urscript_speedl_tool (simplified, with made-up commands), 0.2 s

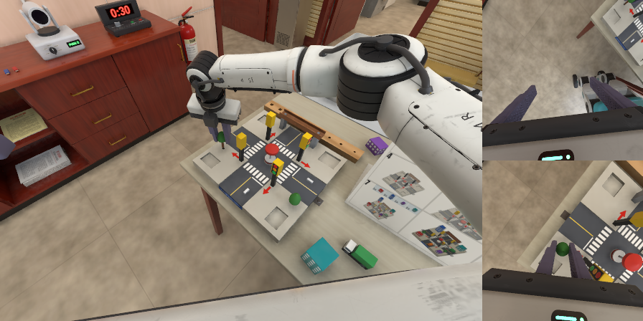R -61 469 445, 5 98 20, 97 0 -26, 28. L -366 184 152, 0 100 0, 99 0 13, 128. Base. Camera 1347, 0 80 60, 100 0 0

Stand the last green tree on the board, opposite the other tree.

right: speedl(in_tool([-0.009, 0.001, 0.018, 0.00, 0.00, 0.00]), a=5)
right: rq_move(255)
left: speedl(in_tool([0.000, 0.000, 0.000, 0.00, 0.00, 0.00]), a=5)
left: rq_move(0)
set_base([0.000, 0.000, 0.00])
